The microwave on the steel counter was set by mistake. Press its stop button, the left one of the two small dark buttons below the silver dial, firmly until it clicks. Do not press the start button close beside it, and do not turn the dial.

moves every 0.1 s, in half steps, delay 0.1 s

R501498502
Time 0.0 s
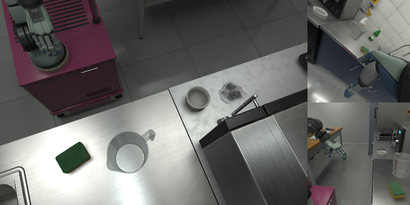C570 R426664362500600500535500406081t513490603i518589604m503590605r489590602l476588586e355631471

Rt506503501i500503499m500501500
Rt531522501i501508497m500508499r500503499
R498500501t548548489i503521488m500521494r499511496l498504498
Rt542569472i504526481m500528489r497523487l495508494
Rt509574460i504522481m500525486r496526483l492513488
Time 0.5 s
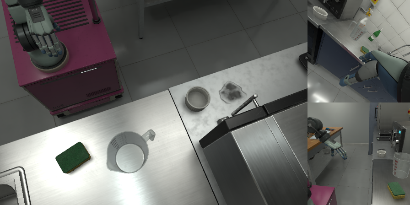C570 R426664362500600500535500406076t543509604i519598600m503599604r489594601l476589585e355631471

Rt489553469i502512488m500518487l492512488
Rt483528483i501504496m501508493l495506494
Rt489509495i501502498m501501499r500503497l498502497
Rt495498505i501495505m500473516r500491508l499499501
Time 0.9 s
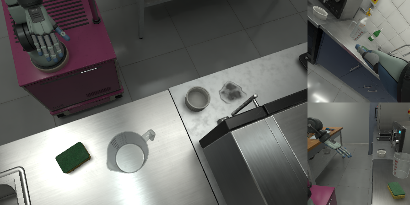C570 R425664362500600500535500406026t554583564i522617586m503627588r485620584l468600576e355631471

Rt493491511i502485512m500428510r503450518l502479511
Rt487485514i502479514m501413474r505417495l509445504
Rt481485510i502486509m501439452r506427458l513436476
Rt484491505i500490505r502463449l510458459
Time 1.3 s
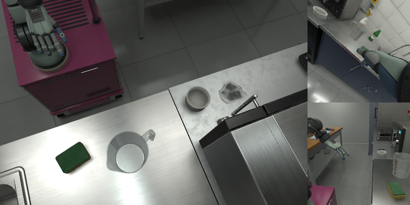C570 R425664362500600500535500406000t543577574i524604596m504555598r490568601l472573589e355631471

Rt492496502i499494503l506486468
Rt498498500m500500494l502500486
Rt500497500m500501495r500500497l501501495
R513500500i500499500
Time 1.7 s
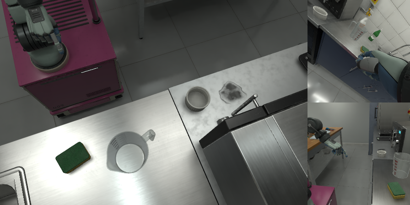C570 R425664362500600500535500406000t528568579i524593602m505533557r492531551l481530549e355631471

R532502496497500499500
R554506491496500500500
R573508488494502501500
R588512486494502501500
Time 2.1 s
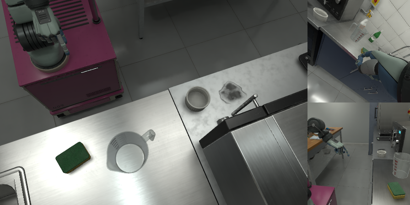C570 R432665360500600498535498406000t528565579i524592602m505534553r492531549l482532546e358629468

R596512484493500499500
R600514482493500499500
R601514482491502500500
R600514480491502500500
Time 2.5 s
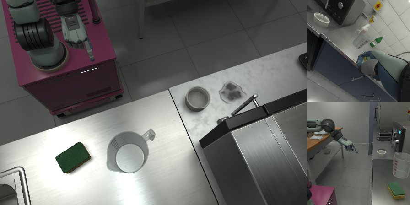C570 R453668356499600493534494406000t528565579i524592602m505534553r492531549l482532546e370623459

R600514480493500499500
R599516481493500499500
R598516479491500500500
R585514481493500499500
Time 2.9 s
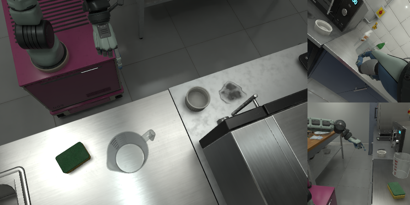C570 R475671351498599487533489406000t528565579i524592602m505534553r492531549l482532546e383619446

R563510486495500498500e527490433
R550508491495500498500
R545508491
R545506491497500499500
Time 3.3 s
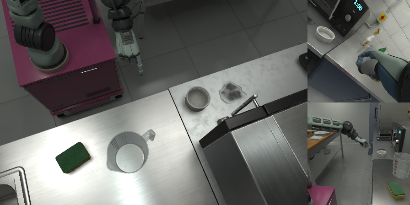C570 R490674347498598483533484407000t528565579i524592602m505534553r492531549l482532546e391616432

R549506489496502500500e565514519
R555510488496500500500e587526546
R557512487496500500500
R565514481493500499500
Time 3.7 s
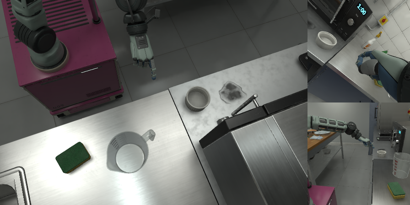C570 R501676344498598480532482407000t528565579i524592602m505534553r492531549l482532546e404619434

R581520474493502499500
R593524470493502499500
R594526467491500500500
R593528466491500500500
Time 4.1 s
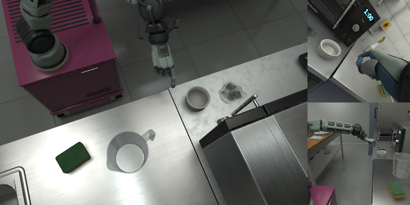C570 R518680339497597475532477408000t528565579i524592602m505534553r492531549l482532546e426628437

R591530462491502500500e597558477
R587532460493502499500
R583534455493500499500
R574536456493500499500
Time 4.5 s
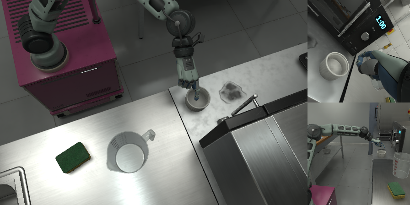C570 R539687330496595469531472409000t528565579i524592602m505534553r492531549l482532546e448641432

R560536456493500499500
R546534459495500498500
R532528462
R521520471
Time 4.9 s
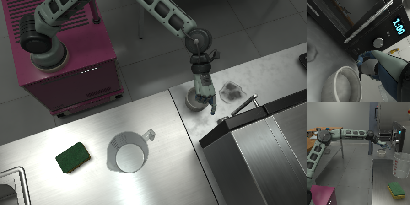C570 R553696320496594465531468410000t528565579i524592602m505534553r492531549l482532546e462654425

R510514481
R504506491e504504486
hold
hold
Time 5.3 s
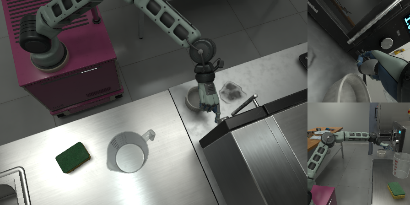C570 R556700315496594465531468411000t528565579i524592602m505534553r492531549l482532546e466658421

hold
hold
R496494500
R494492501
hold
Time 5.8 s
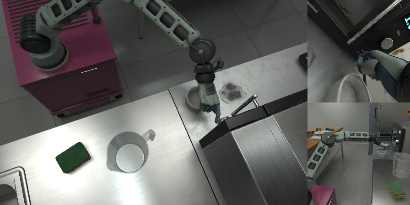C570 R556700315496593465531467411000t528565579i524592602m505534553r492531549l482532546e466657420

hold
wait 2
R500500496
R502502492
R502502492
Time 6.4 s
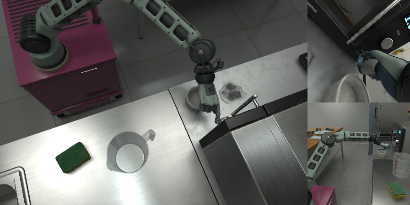C570 R556700314496594465531468411000t528565579i524592602m505534553r492531549l482532546e466657420

R501502493
R502502492
R502500492
R502500492
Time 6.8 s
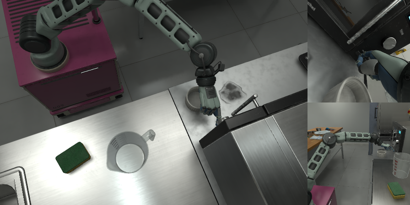C570 R557701312496594465531467411000t528565579i524592602m505534553r492531549l482532546e467659418

R501500493
R501500493
R502498492
R502498492
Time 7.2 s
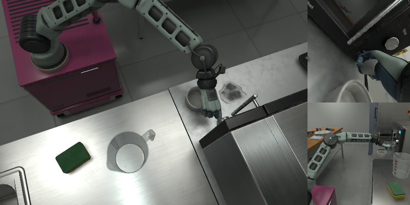C570 R558701310496593465531467411000t528565579i524592602m505534553r492531549l482532546e468660417

R501496493
R501496493
R501498493
R501498493
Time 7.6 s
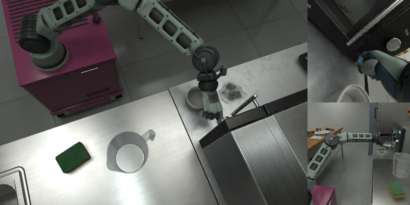C570 R559701309496593465531467411000t528565579i524591602m505534553r492531549l482532546e469661415

R501498490
R501498490
R498496501i501506498
R496498505i502508498
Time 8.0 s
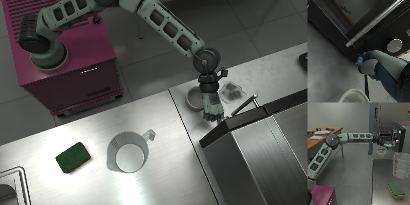C570 R559701307497593464531467411000t528565579i523586604m505534553r492531549l482532546e469662413

Ri502508498
Ri502507498
R497498499
Ri502509496
Ri502510496
R493494508
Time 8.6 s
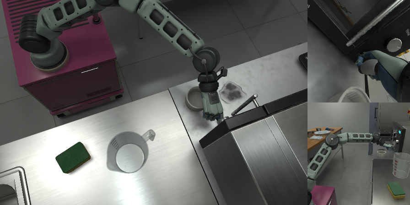C570 R559701308496593465531467411000t528565579i524588603m505534553r492531549l482532546e469662414

R487488523
R480476543i502509496
R472464563i500501499
R467450577i499496501
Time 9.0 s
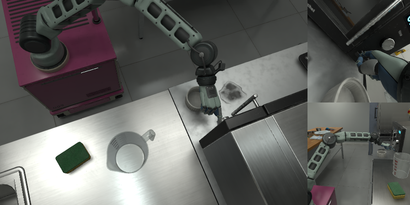C570 R556698314497593465531467411000t528565579i526598600m505534553r492531549l482532546e467659419

R464442585i499495502e451452561
R463436586i499496502e445452555
R463432584e445458550
R467436577e450464545
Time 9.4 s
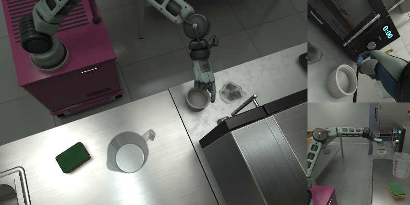C570 R549686332497593465531467411000t528565579i524593602m505534553r492531549l482532546e457649432

R472442565e456470535
R477454551
R482466539
R489480522
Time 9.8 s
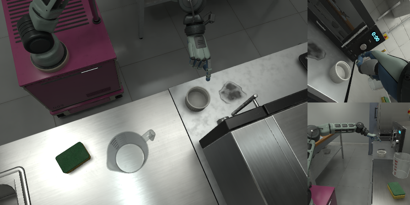C570 R544675345497594465531467411000t528565579i524592602m505534553r492531549l482532546e447642440

hold
R498496501
hold
hold
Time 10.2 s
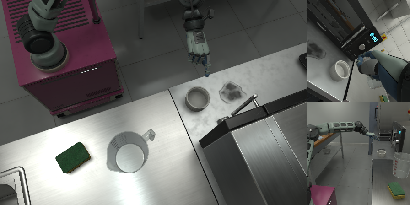C570 R543674347496594465531467411000t528565579i524592602m505534553r492531549l482532546e445641441

Rt499498504i499500500m500499502
Rt498483517i498499501m500499515r500498504l500499501
Rt494460526i495498502m499513539r499502530l502495513
Rt490440521i495497502m499537547r498525550l499509537
Rt489447509i496497501m499554534r498555545l495540542
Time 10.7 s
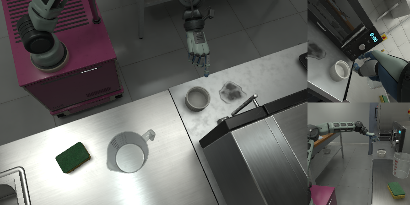C570 R543674347496594465531467411011t525540601i521591603m504537582r491528568l483527555e445641441

Rt490461499m499544514r499552523l492558525
Rt494479496i499500500m500523501l497544504
Rm500509499r500514498l499520495
Rr500508499l500509496
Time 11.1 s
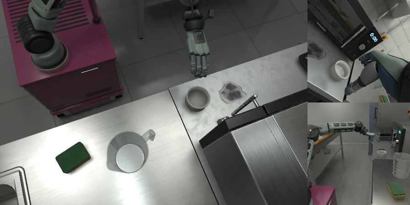C570 R543674347496594465531467411081t513492604i518589604m503587606r490583603l476581589e445641441

hold
hold
hold
hold
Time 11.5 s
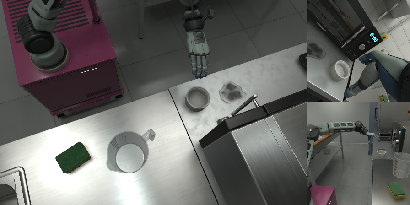C570 R543674347496594465531467411081t513490603i518589604m503590605r490590603l476588586e445641441

hold
hold
hold
hold
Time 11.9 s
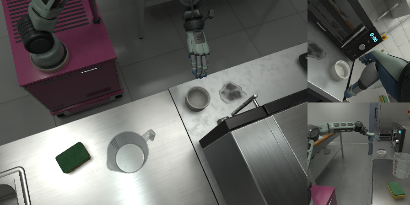C570 R543674347496594465531467411081t513490603i518589604m503590605r490590603l476588586e445641441

hold
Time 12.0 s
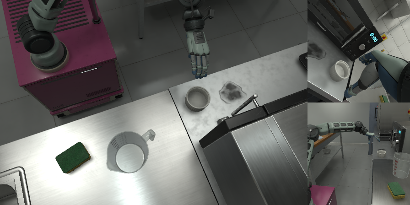C570 R543674347496594465531467411081t513490603i518589604m503590605r490590603l476588586e445641441

hold
hold
hold
hold
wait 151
done
